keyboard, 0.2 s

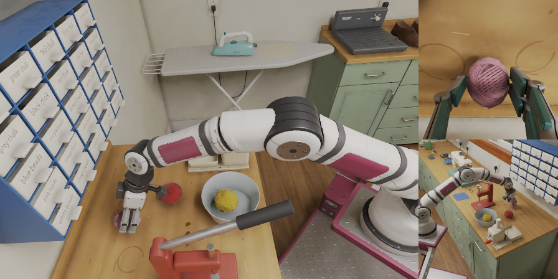R -289 656 383, -39 91 -12, 18 -6 -98, 62. Camera 724, -5 68 73, 100 7 0

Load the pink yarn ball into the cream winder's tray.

> d19 r32 w25 x3
